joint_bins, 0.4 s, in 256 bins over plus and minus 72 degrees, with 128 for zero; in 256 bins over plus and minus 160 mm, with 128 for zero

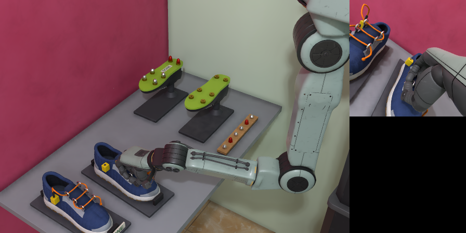R joints -34 -6 107 -31 -57 40, 537 211 883, 27 1 -96, 96 2 27, 0, tips 23 45 128, 25 65 130, 8 53 81, -13 49 72. Torso joints 739. Base. Camera -249 897 1928, 52 -60 -61, -76 -65 -1

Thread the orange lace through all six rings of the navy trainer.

125 130 127 126 126 130 0 128 129 128 128 127 128 128 129 126 128 129 126 128 128 128 128
